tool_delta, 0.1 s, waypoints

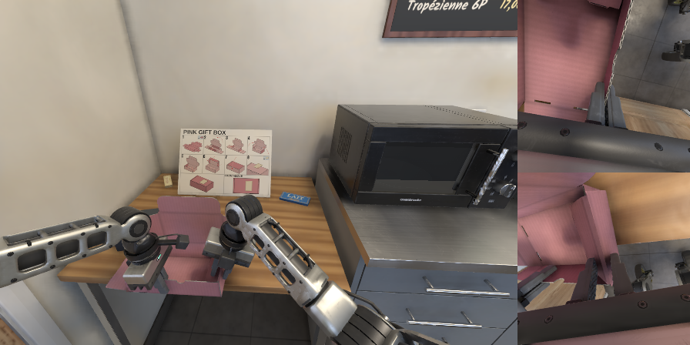R -98 466 362, -32 94 5, 94 33 -5, 20. L -237 494 340, 12 99 2, -6 3 -100, 1. Base. Camera 522, 0 45 89, 100 0 0

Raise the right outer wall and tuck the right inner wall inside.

R500507514475499500493 L501499502499498500499 B501500500
